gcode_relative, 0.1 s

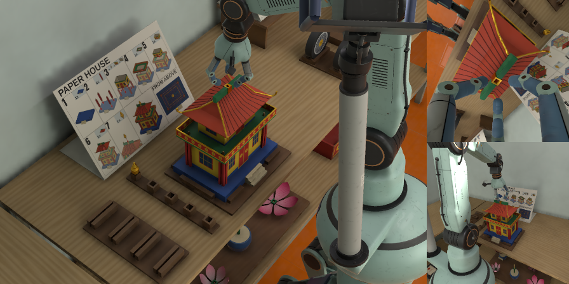R 373 46 333, 13 -1 -99, 99 8 12, 41, tips 0 -27 145, 25 14 145, -26 15 145. Base. Camera -365 1042 1394, 43 -54 -72, -78 -62 0

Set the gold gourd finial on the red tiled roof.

G91 G1 X9.5 Y6.9 Z1.4 A-0.6 B0.5 C7.4 S39.5
M100 (thumb) 0.0 -8.5 3.7
M100 (index) 11.1 6.3 4.3
M100 (middle) -10.9 6.3 4.3
